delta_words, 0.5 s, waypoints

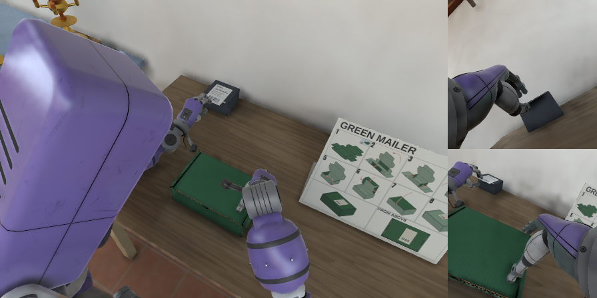R 115 674 398, -17 98 14, 50 -3 86, 96, tips 15 -12 123, 23 106 124, 6 106 125, -10 40 66. L -25 702 791, 44 44 79, -21 90 -38, 22, tips 15 -29 124, 24 -66 125, 7 -65 125, -10 -41 66. Base. Camera 788, 5 77 64, 100 -6 0

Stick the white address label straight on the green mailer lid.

R left 5 down 28 tipaway 0t500501501i500500500m500501501r500500500 L right 1 down 5 away 1 close 1t500500500i500500500m500500500r500500501 B500500500
